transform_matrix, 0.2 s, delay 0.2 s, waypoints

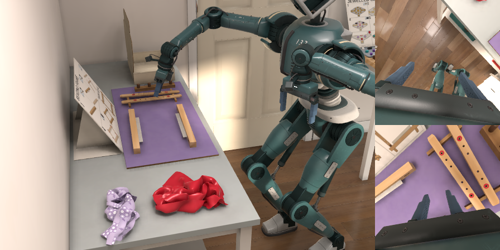R 600 -328 91, 28 -10 -95, -50 -86 -6, 40. L 297 337 247, -1 0 -100, 34 -94 0, 110. Base. Camera 1088 1480 971, -29 -82 -49, -94 34 -2
right matrix: 0.818 -0.500 0.285 0.600 -0.494 -0.864 -0.097 -0.328 0.295 -0.061 -0.954 0.091; gripper: 0.040
left matrix: 0.939 0.345 -0.006 0.297 0.345 -0.939 0.001 0.337 -0.006 -0.003 -1.000 0.247; gripper: 0.110
base: 0.000 0.000 0.000

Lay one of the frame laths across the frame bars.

right matrix: 0.818 -0.500 0.284 0.600 -0.494 -0.864 -0.097 -0.327 0.294 -0.061 -0.954 0.091
left matrix: 0.939 0.345 -0.007 0.298 0.345 -0.939 0.001 0.337 -0.006 -0.003 -1.000 0.247
base: -0.080 -0.003 0.000
